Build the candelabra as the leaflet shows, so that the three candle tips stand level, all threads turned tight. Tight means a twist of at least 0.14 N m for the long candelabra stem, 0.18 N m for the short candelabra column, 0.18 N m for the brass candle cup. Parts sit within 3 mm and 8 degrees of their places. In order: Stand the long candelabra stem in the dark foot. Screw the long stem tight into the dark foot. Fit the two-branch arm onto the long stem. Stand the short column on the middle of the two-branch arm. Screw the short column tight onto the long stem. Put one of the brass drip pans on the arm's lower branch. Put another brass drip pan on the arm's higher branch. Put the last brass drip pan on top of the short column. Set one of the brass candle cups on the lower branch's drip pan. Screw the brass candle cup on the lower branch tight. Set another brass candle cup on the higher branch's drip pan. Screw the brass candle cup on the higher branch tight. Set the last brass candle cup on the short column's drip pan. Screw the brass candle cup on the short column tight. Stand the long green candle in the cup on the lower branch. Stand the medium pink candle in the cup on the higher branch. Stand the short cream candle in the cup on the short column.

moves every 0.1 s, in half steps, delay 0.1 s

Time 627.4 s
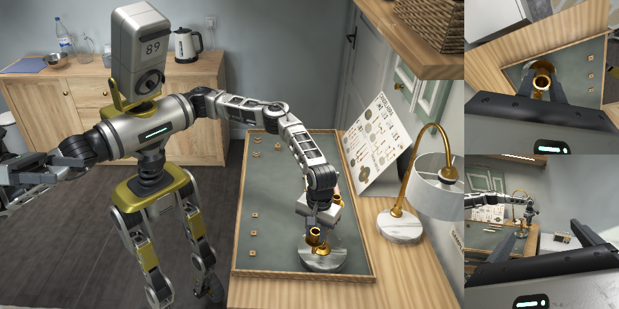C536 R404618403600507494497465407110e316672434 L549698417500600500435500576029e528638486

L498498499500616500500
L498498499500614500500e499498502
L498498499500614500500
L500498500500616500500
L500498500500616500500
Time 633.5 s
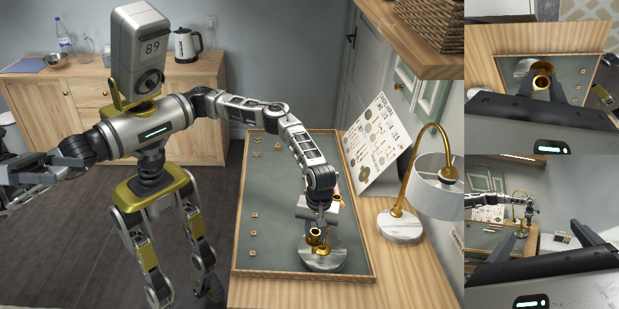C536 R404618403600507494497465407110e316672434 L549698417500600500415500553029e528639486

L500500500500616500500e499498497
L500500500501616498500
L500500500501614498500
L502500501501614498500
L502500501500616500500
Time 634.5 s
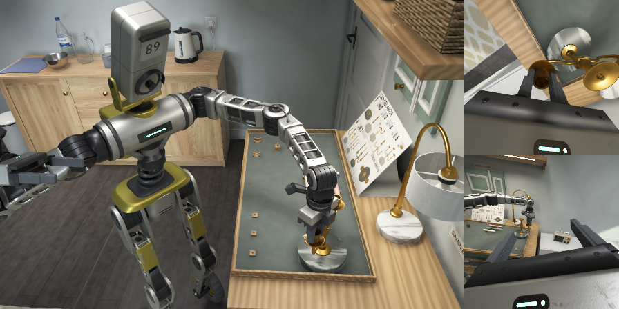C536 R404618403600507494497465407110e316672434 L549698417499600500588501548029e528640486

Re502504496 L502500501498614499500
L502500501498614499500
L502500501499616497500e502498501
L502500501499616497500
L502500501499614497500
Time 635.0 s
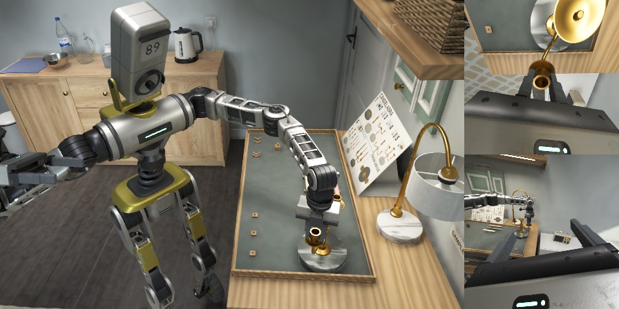C536 R404618403600507494497465407110e317672434 L549698417499600500585501447029e528640486

L502502501499614497500
L502502501499614497500e502498501
L502502501498616499500
L502500501498616499500
L502502501498614499500
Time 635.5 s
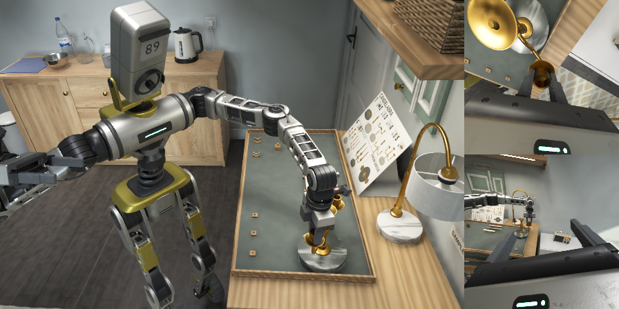C536 R404618403600507494497465407110e317672434 L549698417499600500497500400029e528641486

L502502501498614499500e501496503
L502502501498608499512
L502502501498568499500
L500502500500526500500
hold
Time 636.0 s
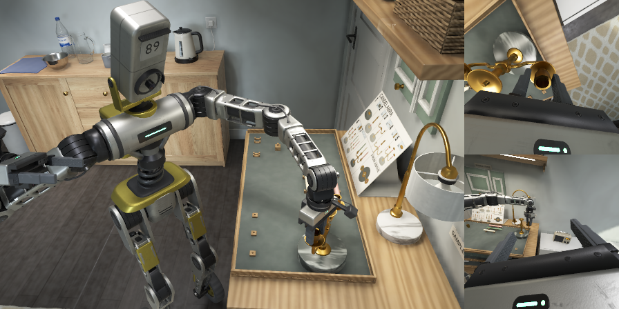C536 R404618403600507494497465407110e317672434 L549698417500600500425500434041e528641486

L499498497500492500500
L500498500498454499500
L500500500500412500500
L500502500500390500500
L500500500500384500500e500498500
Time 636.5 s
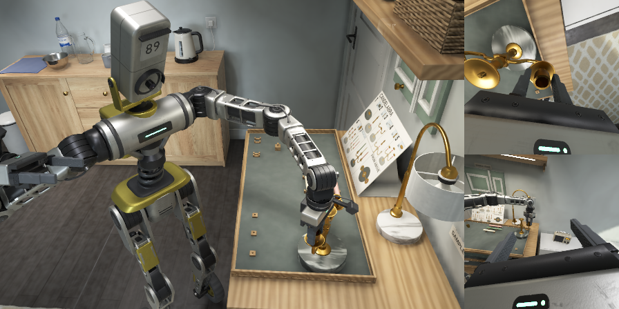C536 R404618403600507494497465407110e317672434 L549698417500600500449500414041e528641486

L500500500500384500500
L500500500499386502500
L500502500499386502500e497496501
L500500500500386500500
L500498500500384500500
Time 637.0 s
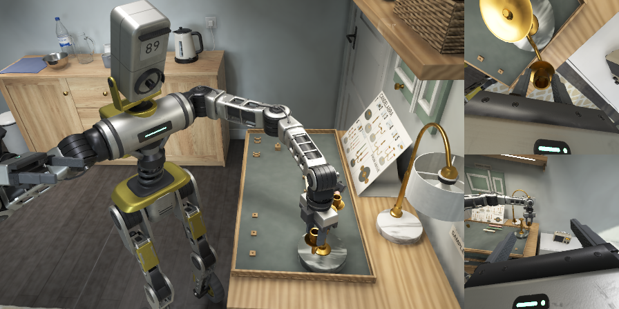C536 R404618403600507494497465407110e317672434 L549698417499600500549500413041e528641486

L498500499500384500500
Re498500499 L500500500502386501500e498496499
L500500500502386501500
L500498500499386502500
L500500500499386502500e500498504
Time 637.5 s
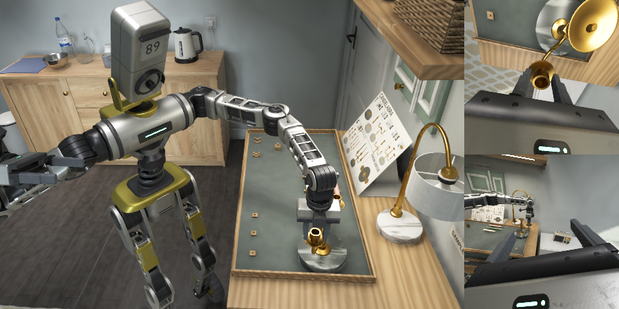C536 R404618403600507494497465407110e316672434 L549698417500600500600500509041e528640486

L502502501500384500500
L500500500500384500500
L498500499500386500500e499494502
L500500500500386500500
L500498500500386500500
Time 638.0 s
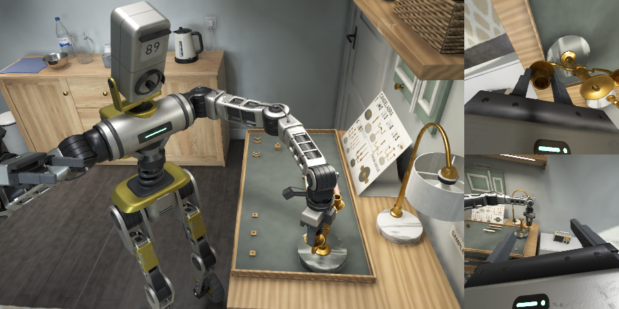C536 R404618403600507494497465407110e316672434 L549698417500600500542500591041e528639486

L500500500499386502500
L500500500499384502500e500494500
L502500501500384500500
L500500500500386500500
L500500500500394500500
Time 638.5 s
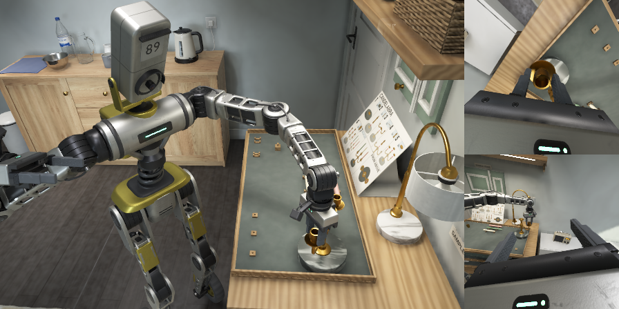C536 R404618403600507494497465407110e316672434 L549698417500600500442500582041e528639486

L500500500500432500500
L500500500500474500500
hold
hold
L500500500500500500460
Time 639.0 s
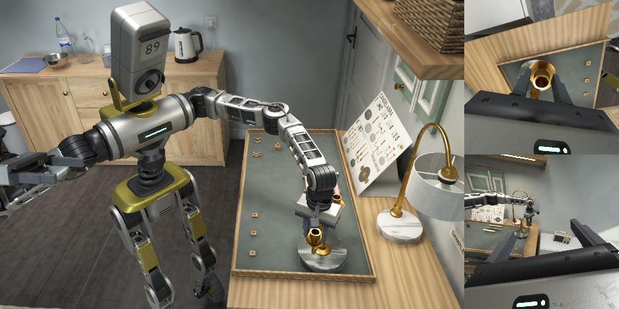C536 R404618403600507494497465407110e316672434 L549698417500600500415500552041e528639486

L498500499500506500500
L498500499500538500500
L500500500500574500500e499496502
L500500500500600500500
L498500499500610500500
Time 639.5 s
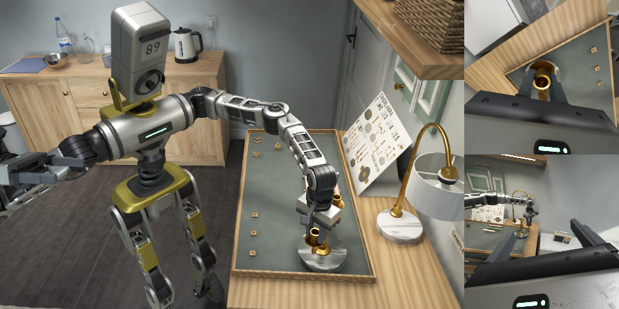C536 R404618403600507494497465407110e316672434 L549698417500600500447500585029e528639486

L498500499500614500500
L498500499500614500500e499498497
L500500500500616500500
L500500500500616500500
L500500500500614500500
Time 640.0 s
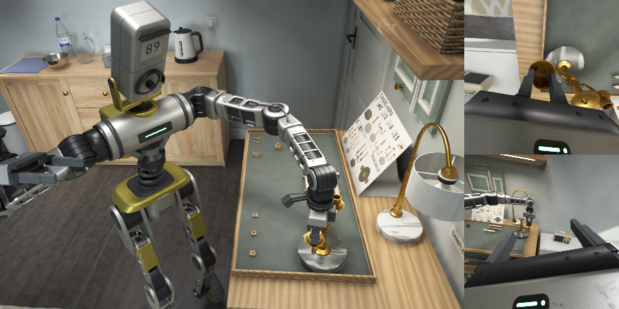C536 R404618403600507494497465407110e316672434 L549698417500600500546500589029e528640486

L499500502500614500500e500498504
L499500502500616500500
L500500500500616500500
L500500500498614499500
L500500500498614499500e502498505
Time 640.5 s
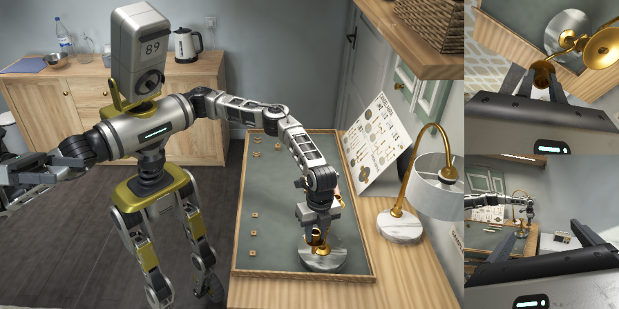C536 R404618403600507494497465407110e316672434 L549698417500600500600500504029e528641486

L502500501500614500500
L502500501500616500500
L502500501500616500500
L502500501500614500500e499500502
L502500501498614499500
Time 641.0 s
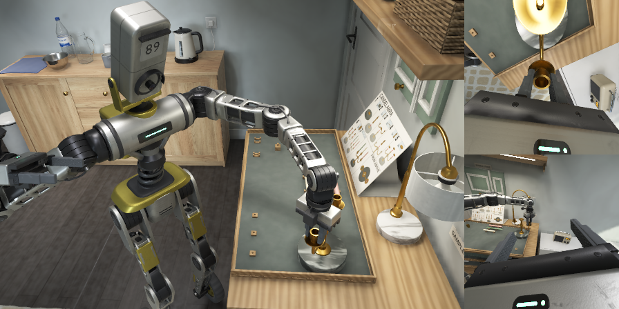C536 R404618403600507494497465407110e316672434 L549698417500600500554500416029e528641486

L500500500500616500500
L501500498501610498500e497498501
L500500500499600497500
L500500500500584500500
L500500500499570502500
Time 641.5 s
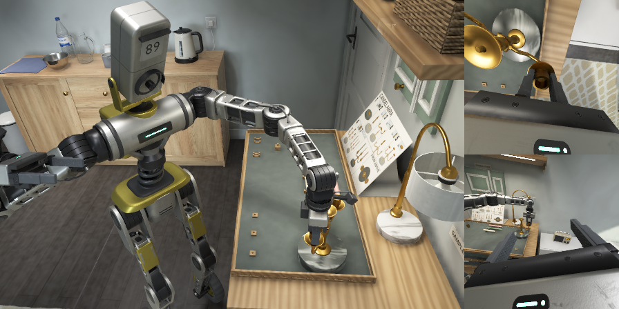C536 R404618403600507494497465407110e316672434 L549698417500600500467500406030e528641486

L500500500500552500500
L500500500500536500500
L500500500500526500500
L500500500500518500500
hold
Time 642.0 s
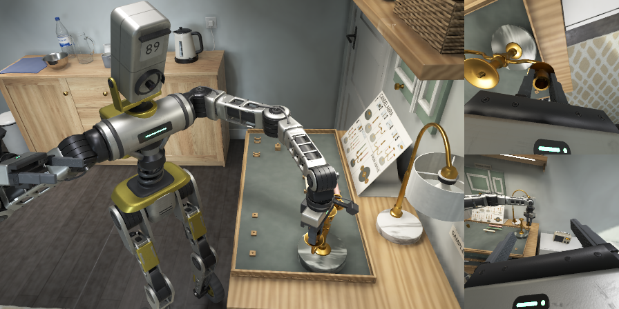C536 R404618403600507494497465407110e316672434 L549698417500600500440500420029e528642486

L499500502500506500500
hold
hold
L500500500500504500512
hold
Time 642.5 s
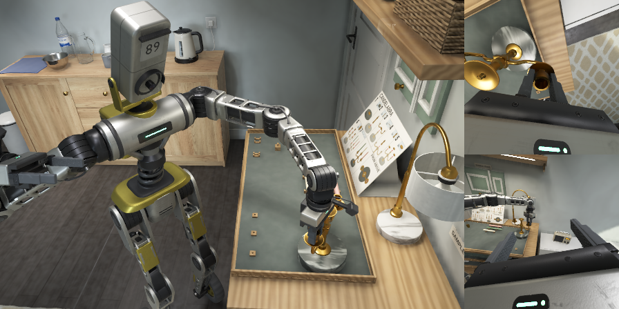C536 R404618403600507494497465407110e316672434 L549698417500600500438500421040e528642486

hold
hold
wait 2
L500486500
L498472504500498500509e502476505
L489458519e516470524
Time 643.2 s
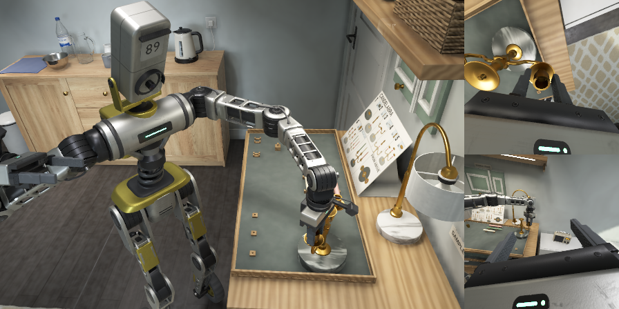C536 R404618403600507494497465407110e316672434 L549697417500600500437500422041e528641486

L478456541500494500500
L470472570502482496500
L464498593502468494500
L468512608503450493500
L477518614505432489500e526496601
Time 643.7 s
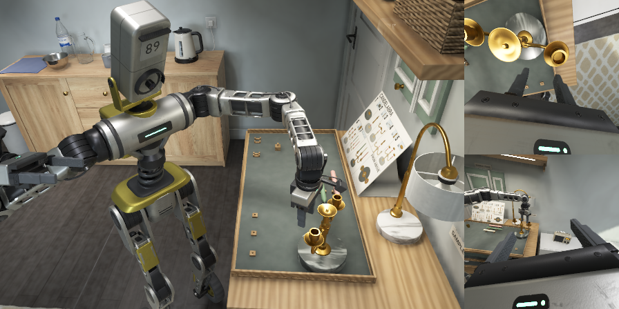C536 R404618403600507494497465407110e316672434 L542690433503600501452502413050e538636507

L486522618504420486500e518498599
L492522619501414483500e511500596
L498522619497412481500
L501522618496410479500
L505522620494410478500
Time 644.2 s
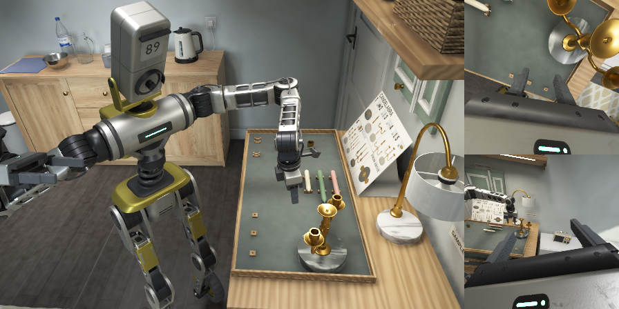C536 R404618403600507494497465407110e316672434 L539695461514599506516504401050e540636529

L509522620492412479500
L512522618490414478500
L513522617489414476500
L515522616485416474500
L517522616481416472500
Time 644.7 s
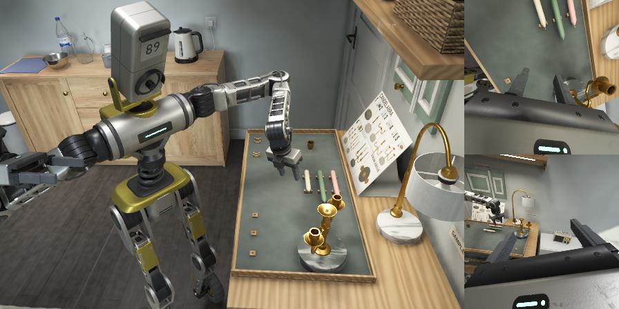C536 R404618403600507494497465407110e316672434 L542701495528595515585483450050e532642561

L517520616479416473500
L518520615477418477500
L519522613474418480500e409510594
Re502502496 L520522615471418481500e400512585
L521522614471420481500e396512573
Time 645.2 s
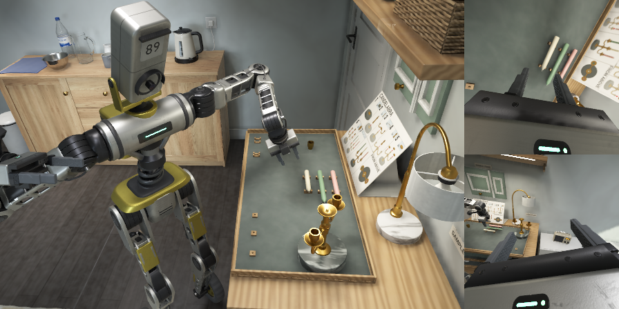C536 R404618403600507494497465407110e316672433 L547707526535592519588461526050e510645587

L522522614470420483500e395512561
L523522612470420483500e401518547
L526522611469420482500e410522533
L530522611469420482500e421528522
L533522610469420482500e436534512
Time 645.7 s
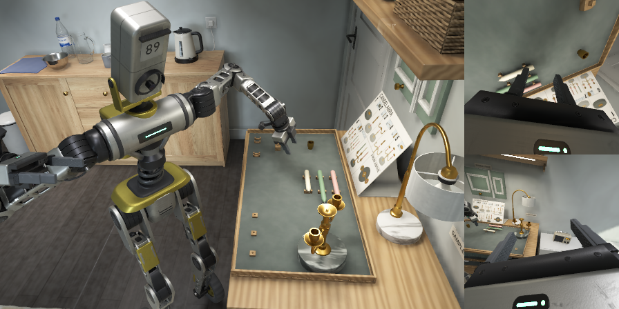C536 R404618403600507494497465407110e317672434 L553713556535591519537467587050e485650599

L538522608470420483500e455538504
L546522605470422483500e472538499
L558524597474430484500e499538493
L568528589478440486500e525536487
L572538570484456491500
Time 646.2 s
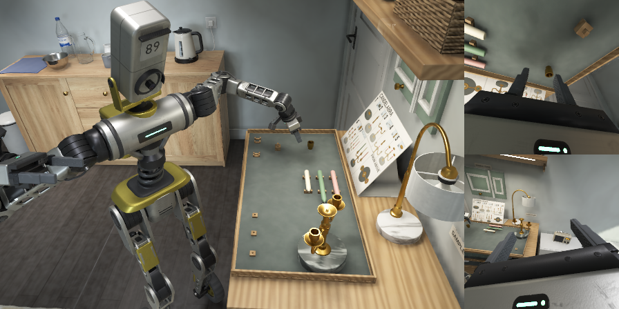C536 R404618403600507494497465407110e317672434 L565719583535591520468492594050e481660598

L565548552490474493500
L546546531495488496500
L525536513
L510518502
hold
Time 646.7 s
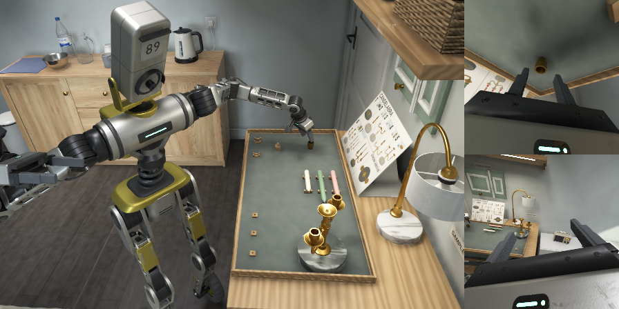C536 R404618403600507494497465407110e317672434 L577730594535592519451501587050e489663595

L501500498
hold
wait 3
L504510502
L508522506
L516536509
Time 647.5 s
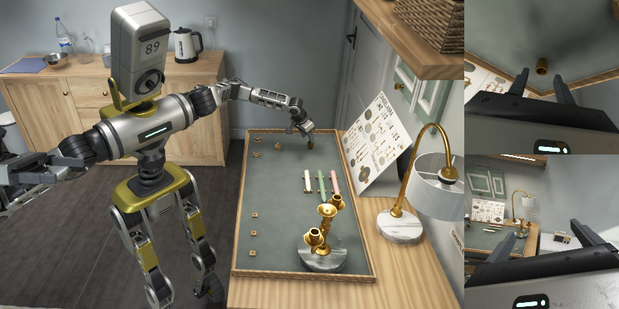C536 R404618403600507494497465407110e317672434 L578732594536591520451500587050e490663594

L519546511e524518484
L518542508
L511528505
L506512502
hold
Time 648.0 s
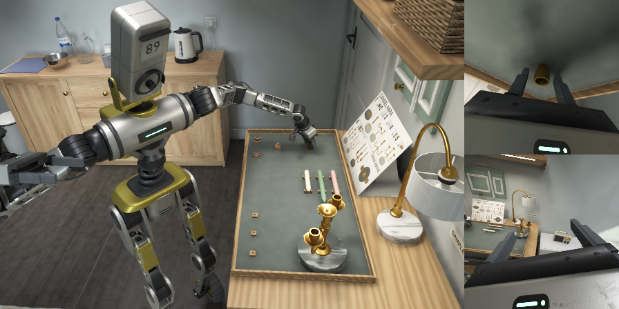C536 R404618403600507494497465407110e317672434 L582741596535591520451500587050e495666591

L500500500
L500500500500500500460
L500500500500500500460
L500500500500500500460
L500500500500500500490
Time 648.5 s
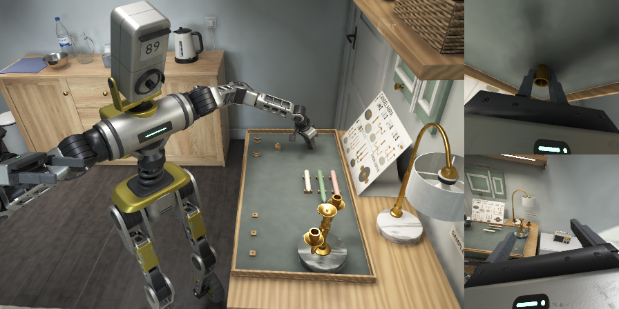C536 R404618403600507494497465407110e317672434 L582741596535591520451500587029e495666591

L500500500500500500490
L500500500500500500490
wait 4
L499488497
L498474488
L493466460500504500500
L490464428499512502500
L487462405500524504500
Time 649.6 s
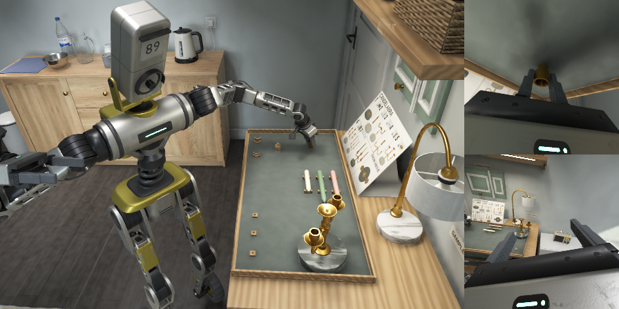C536 R404618403600507494497465407110e317672434 L581736590536591519453500588029e494664593

L487460394499532506500e506488502
L487460390498536506500e509492500
L486460391498540506500e514488497
L486460391498540504500e519484495
L487460390498540504500e526488491
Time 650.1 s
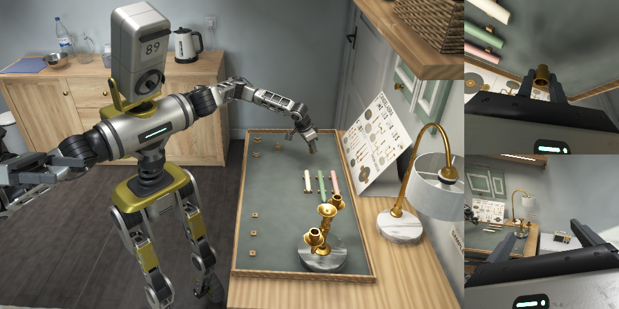C536 R404618403600507494497465407110e317672434 L577726562536593507483499599029e497660593

L487460390497540501500e529488489
L487460390498540499500e532488486
L486460391498540499500
L486460391498540499500
L486460391497540497500
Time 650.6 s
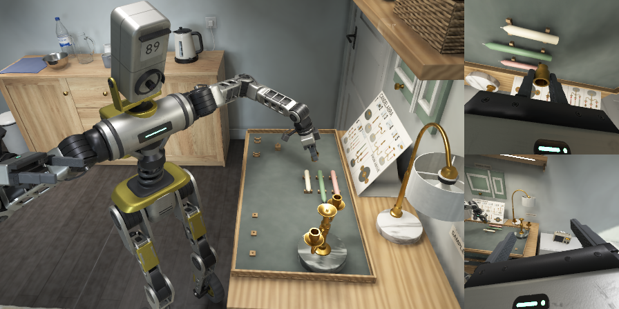C536 R404618403600507494497465407110e317672434 L574715533535593493520500598029e506656588

L486460391498538495500
L486458391498534495500
L486458391498530495500
L487458394499520497500
L484460395499510497500
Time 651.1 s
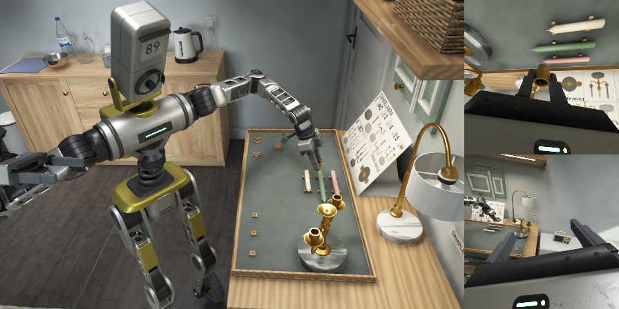C536 R404618403600507494497465407110e317672434 L570704504535592480549500587029e521647578

L484460395
L484460395
L487460394
L487460394
L486460396
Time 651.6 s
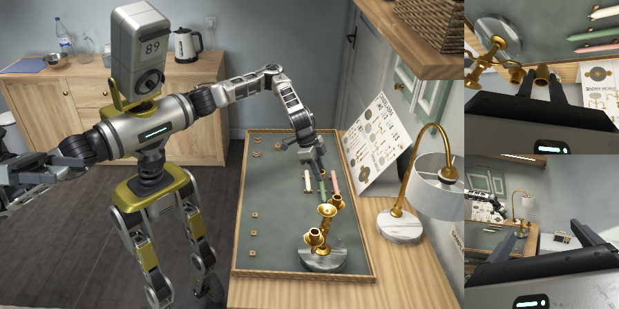C536 R404618403600507494497465407110e317672434 L566694476535591480551500586029e535634555

L486458396e523452401
L486460396
L487462394
L491474400
L495486411
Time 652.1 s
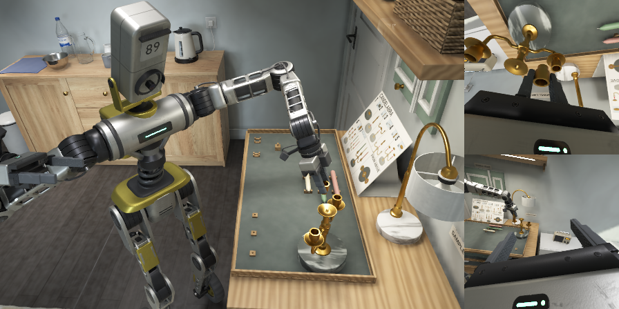C536 R404618403600507494497465407110e317672434 L562684448535591480551500586029e538624528

L501504442
L505516474
L508514492
L505506498
hold
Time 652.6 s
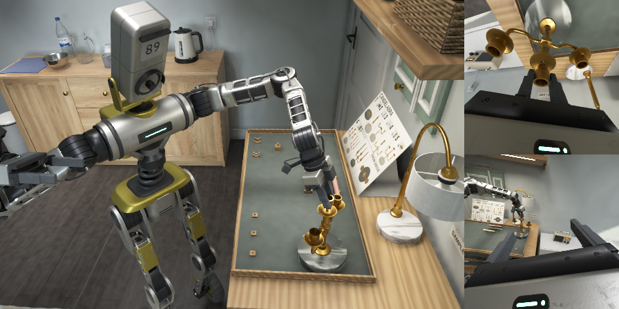C536 R404618403600507494497465407110e317672434 L563685437535591479551500586029e538625520

L500502500
hold
hold
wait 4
L497502501
L497506501
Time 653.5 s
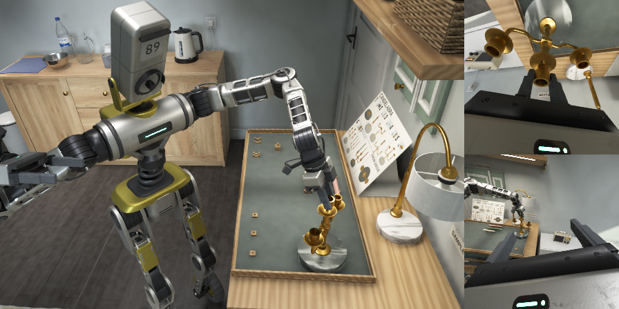C536 R404618403600507494497465407110e317672434 L563686437535591479551500586029e538625520

L497508501
L498510499
L498510499
L500508500
L500506500e499496502
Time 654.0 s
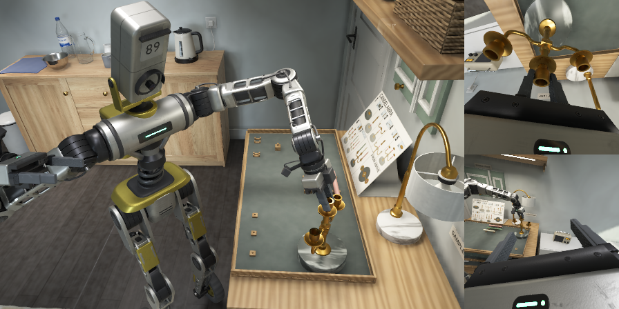C536 R404618403600507494497465407110e317672434 L563688437535591479551500586029e538626520

L500504500499500502500e499496502
Le500500500
hold
hold
L500504500500500500512
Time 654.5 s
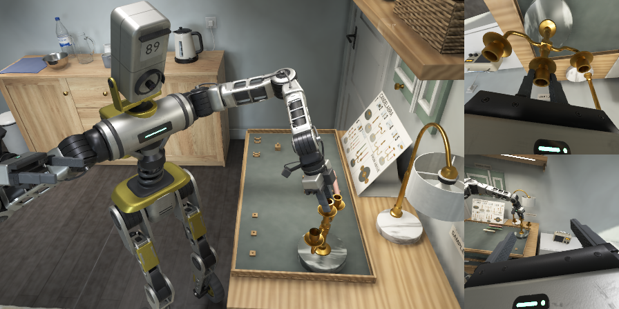C536 R404618403600507494497465407110e317672434 L563689437535591479551500586029e538626520

hold
hold
L500498500
L500500500503500508500
L499502502509500519500
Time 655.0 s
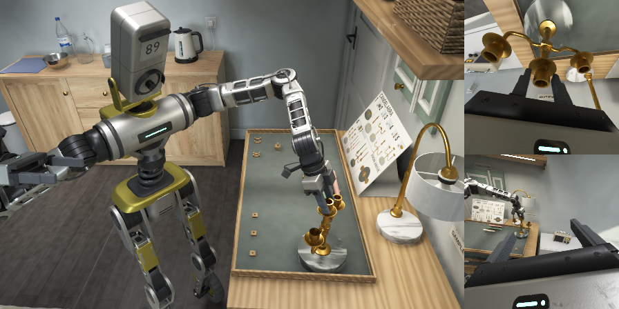C536 R404618403600507494497465407110e317672434 L563689437533592480551500586041e538626519

L499504502514484532500
L495504502518458545500
L493504501515434546500e488508436
L496502500511418535500
L499500502506410520500
